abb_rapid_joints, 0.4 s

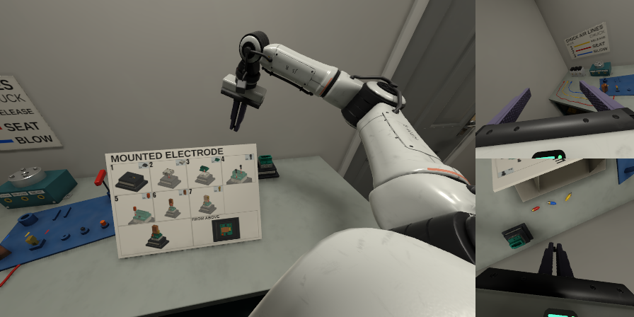R joints 113 62 -91 83 -92 92 -96, 560 -426 1142, 36 -5 -93, 84 46 30, 9. L joints 8 73 60 129 -110 94 7, 398 491 1341, 94 21 -26, 11 -93 -34, 128. Torso joints 387. Base. Head -42 34. Camera 136 -59 1375, 62 -55 -56, -67 -74 0
T_ROB_R: MoveAbsJ [112.9,61.5,-90.8,83.0,-91.8,92.1,-96.1], vmax, fine, tool0;
T_ROB_R: g_MoveTo 8.5;
T_ROB_L: MoveAbsJ [8.4,73.4,59.9,129.1,-110.5,93.8,6.7], vmax, fine, tool0;
T_ROB_L: g_MoveTo 128.0;
Set_torso [387.3];
Set_base [0.0,0.0,0.0];
Set_head [-41.9,33.9];

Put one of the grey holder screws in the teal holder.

T_ROB_R: MoveAbsJ [108.8,65.9,-92.0,75.8,-88.4,95.8,-121.5], vmax, fine, tool0;
T_ROB_R: g_MoveTo 0.3;
T_ROB_L: MoveAbsJ [8.4,73.4,59.9,129.1,-110.5,93.8,6.8], vmax, fine, tool0;
Set_head [-41.8,34.0];
